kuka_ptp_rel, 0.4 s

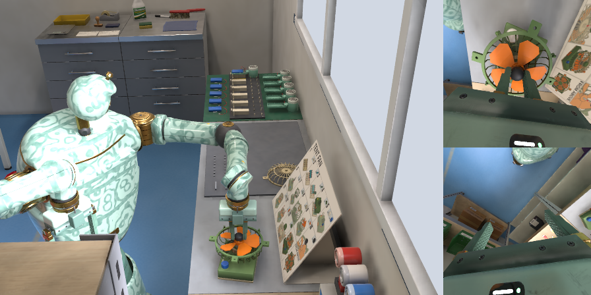R joints 147 61 -103 125 -101 123 -159, 378 -260 277, 0 0 -100, 0 100 0, 110. L joints 103 30 -87 83 127 -115 36, 582 165 117, 0 1 -100, 81 58 1, 26. Torso joints 230. Base. Camera 1301 -754 1113, -56 66 -50, 78 63 -3

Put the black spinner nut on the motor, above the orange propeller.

L: PTP_REL {A1 -5.43, A2 -0.39, A3 8.48, A4 0.47, A5 -1.56, A6 -7.28, A7 -41.94}
L: GRIP(0.5)
